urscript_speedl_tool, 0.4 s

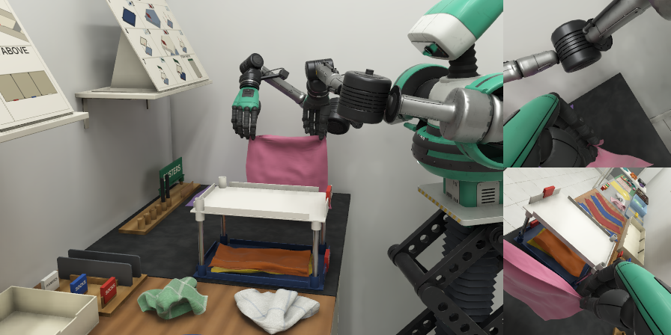R 0 275 1471, 0 100 1, -13 1 -99, 0, tips 17 55 122, 21 68 125, 4 61 125, -13 60 122, -27 62 110. L 203 273 1443, 1 100 0, -10 0 -100, 0, tips 13 -35 123, 22 -46 124, 4 -46 125, -13 -47 122, -28 -49 110. Base. Camera 556, 0 25 97, 100 0 0

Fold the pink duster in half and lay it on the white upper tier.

speedl(in_tool([0.001, 0.029, -0.105, 0.01, 0.00, 0.07]), a=5) # right
rq_move(255) # right
set_thumb([0.000, 0.000, 0.000]) # right
set_index([0.000, 0.000, 0.000]) # right
set_middle([0.000, 0.000, 0.000]) # right
set_ring([0.000, 0.000, 0.000]) # right
set_little([0.000, 0.000, 0.000]) # right
speedl(in_tool([0.000, 0.044, -0.102, -0.01, 0.00, 0.07]), a=5) # left
rq_move(255) # left
set_thumb([0.000, 0.000, 0.000]) # left
set_index([0.000, 0.000, 0.000]) # left
set_middle([0.000, 0.000, 0.000]) # left
set_ring([0.000, 0.000, 0.000]) # left
set_little([0.000, 0.000, 0.000]) # left
set_base([0.000, 0.000, 0.000])
